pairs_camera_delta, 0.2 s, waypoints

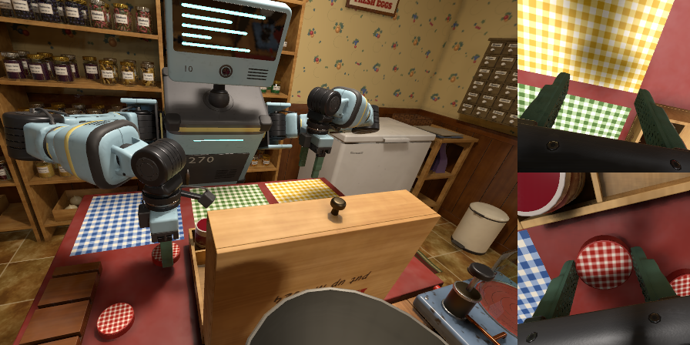R -197 165 534, -10 89 45, 33 46 -82, 57. L 157 -13 785, -12 89 45, 34 46 -82, 70. Base. Camera 468, 11 -89 -45

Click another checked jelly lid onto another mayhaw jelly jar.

R: position x=+8 y=-39 z=-14 rotation rx=+0.1 ry=-0.1 rz=+0.1 grip=-10 | L: position x=+0 y=+0 z=+0 rotation rx=+0.1 ry=+0.0 rz=+0.0 | base forward=+0 left=+0 turn_left=+0.0
